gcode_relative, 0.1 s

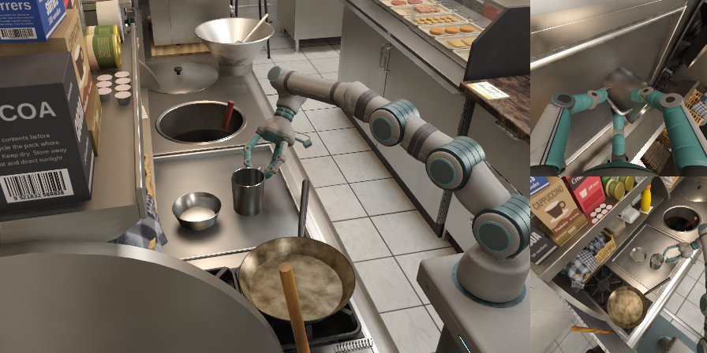R 479 -523 955, 50 57 -65, 43 49 76, 45, tips 0 -33 179, 28 16 179, -28 16 178. Camera 755 765 1840, -18 -81 -57, -98 22 0

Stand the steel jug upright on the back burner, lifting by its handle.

G91 G1 X0.0 Y0.0 Z0.0 A0.0 B0.0 C0.0 S35.6
M100 (index) -9.3 -5.1 0.9
M100 (middle) 9.5 -4.8 0.4
